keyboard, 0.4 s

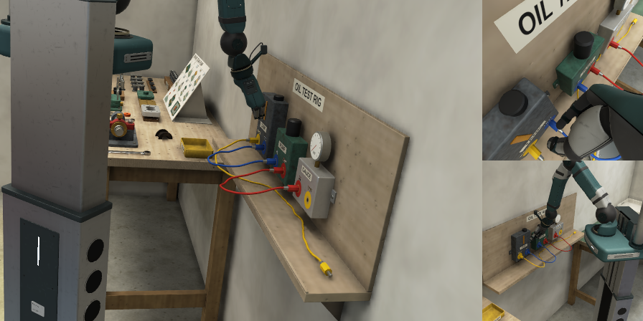R 101 384 1599, 18 70 69, 41 59 -70, 6, tips 15 31 124, 15 63 125, 7 43 73. Base. Camera 584, 4 32 95, 99 -13 0

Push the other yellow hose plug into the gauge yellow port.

> d19 f6 s104 k13 q14 l8 x1 middle 0 1 2
